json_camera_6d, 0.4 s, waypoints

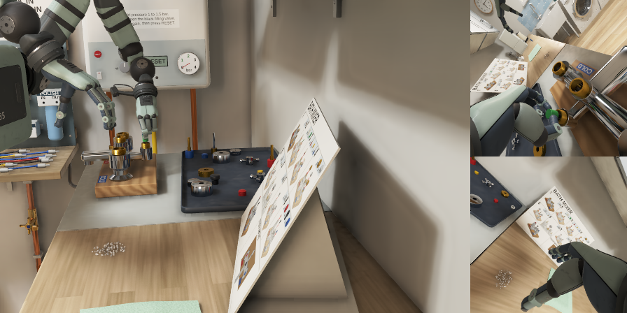R -270 -61 956, 2 97 26, 99 2 -14, 81, tips 13 -10 103, 18 89 104, 3 90 105, -11 90 102. L -240 -46 1431, 5 97 25, -22 -23 95, 5, tips 15 -26 91, 15 -50 92, 5 -37 55, -8 -35 49. Base. Camera 433, -2 -97 -26
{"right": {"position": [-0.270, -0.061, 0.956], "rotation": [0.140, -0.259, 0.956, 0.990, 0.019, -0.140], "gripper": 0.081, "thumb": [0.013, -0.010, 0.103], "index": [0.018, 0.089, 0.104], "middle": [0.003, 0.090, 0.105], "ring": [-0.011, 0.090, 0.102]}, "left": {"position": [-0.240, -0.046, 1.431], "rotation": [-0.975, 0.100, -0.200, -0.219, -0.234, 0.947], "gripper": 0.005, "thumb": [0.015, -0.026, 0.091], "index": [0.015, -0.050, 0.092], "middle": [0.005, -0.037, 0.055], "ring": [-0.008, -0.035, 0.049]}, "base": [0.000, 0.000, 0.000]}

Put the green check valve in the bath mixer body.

{"right": {"position": [-0.269, -0.061, 0.956], "rotation": [0.140, -0.260, 0.956, 0.990, 0.018, -0.140], "gripper": 0.081, "thumb": [0.013, -0.010, 0.103], "index": [0.018, 0.089, 0.104], "middle": [0.003, 0.090, 0.105], "ring": [-0.011, 0.090, 0.102]}, "left": {"position": [-0.240, -0.037, 1.434], "rotation": [-0.974, 0.107, -0.199, -0.219, -0.232, 0.948], "gripper": 0.000, "thumb": [0.015, -0.030, 0.089], "index": [0.016, -0.045, 0.090], "middle": [0.005, -0.037, 0.056], "ring": [-0.008, -0.035, 0.049]}, "base": [0.000, 0.000, 0.000]}
